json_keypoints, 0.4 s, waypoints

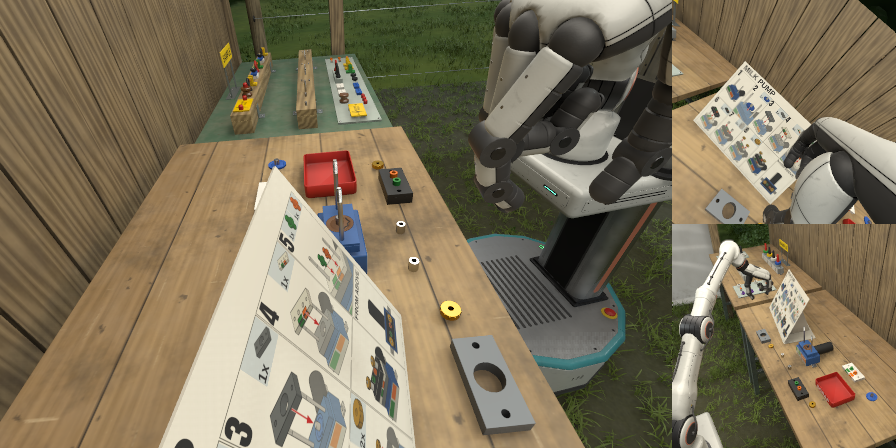R 625 514 287, 0 0 -100, 100 -4 0, 40, tips 22 23 173, 22 105 168, 8 62 106, -14 57 94, -30 55 84. Camera 825 693 439, -12 -77 -63, -98 20 -6
{"arm": {"points": [625.5, 514.4, 407.2, 595.1, 515.5, 287.3, 654.9, 513.1, 287.1], "thumb": [21.8, 22.6, 173.2], "index": [21.8, 105.4, 167.5], "middle": [8.3, 62.2, 105.8], "ring": [-13.9, 57.0, 94.0], "little": [-30.2, 55.2, 84.4]}}

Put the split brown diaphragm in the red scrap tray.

{"arm": {"points": [649.6, 461.9, 437.1, 627.9, 460.1, 317.3, 669.2, 464.0, 316.9], "thumb": [23.5, 35.6, 154.7], "index": [24.4, 92.0, 156.6], "middle": [8.2, 61.7, 106.6], "ring": [-14.2, 57.2, 93.6], "little": [-29.9, 55.2, 84.3]}}
